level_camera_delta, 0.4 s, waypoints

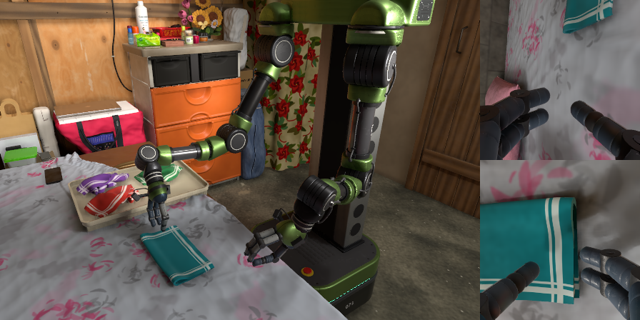R -282 675 951, 2 98 -20, -60 17 78, 40, tips 0 -29 146, 12 28 147, -12 28 146. L 36 591 682, -83 52 -22, 45 84 29, 21, tips 0 19 146, 12 -18 146, -12 -18 146. Base. Camera 1192, 0 41 91, 100 0 0

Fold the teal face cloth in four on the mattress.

R502527497500500500499t500500500i500500500m500500500 L500500500500500500501t500500500i500500500m500500500
